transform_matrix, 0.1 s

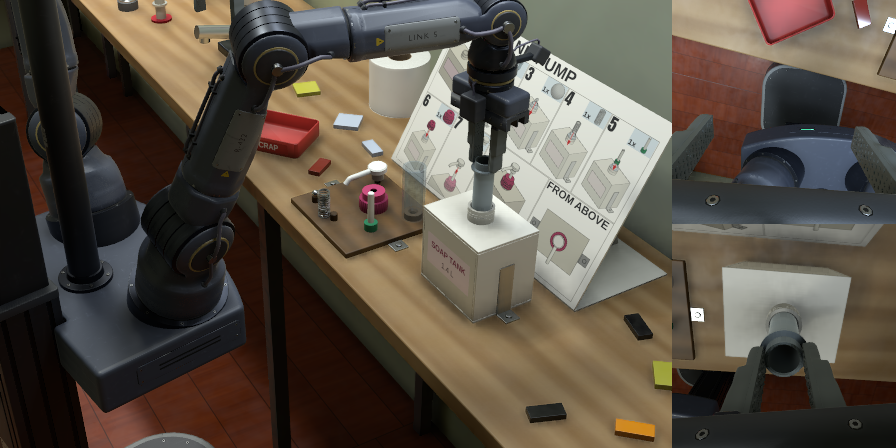R 430 -447 239, 0 0 -100, 0 -100 0, 29. L 351 138 298, 0 0 -100, 0 -100 0, 110. Base. Camera -569 -1365 1024, 51 65 -56, 78 -62 -1
right matrix: 1.000 0.000 -0.001 0.430 0.000 -1.000 -0.003 -0.447 -0.001 0.003 -1.000 0.239; gripper: 0.029
left matrix: 1.000 0.000 -0.002 0.351 0.000 -1.000 0.000 0.138 -0.002 0.000 -1.000 0.298; gripper: 0.110
base: 0.000 0.000 0.000

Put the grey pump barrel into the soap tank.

right matrix: 1.000 0.002 -0.001 0.430 0.002 -1.000 -0.005 -0.447 -0.001 0.005 -1.000 0.216; gripper: 0.026
left matrix: 1.000 0.000 -0.001 0.351 0.000 -1.000 0.000 0.138 -0.001 0.000 -1.000 0.298
